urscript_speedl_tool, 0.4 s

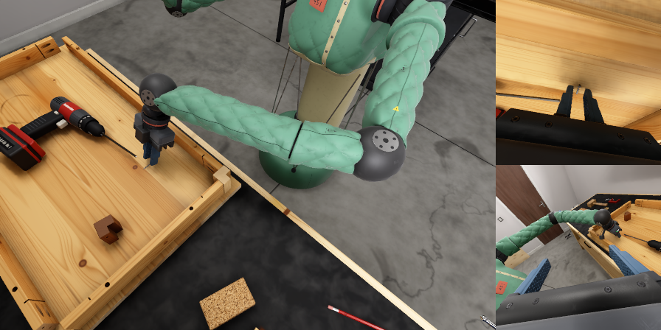R -235 320 822, 46 36 -81, -89 18 -42, 110. L -253 643 407, -29 91 -30, 73 0 -69, 20. Camera 689, 3 86 52, 100 -3 0

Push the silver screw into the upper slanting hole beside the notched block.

speedl(in_tool([0.000, 0.000, 0.000, 0.00, 0.00, 0.00]), a=5) # right
rq_move(0) # right
speedl(in_tool([0.008, -0.001, 0.015, 0.02, -0.01, 0.01]), a=5) # left
rq_move(208) # left
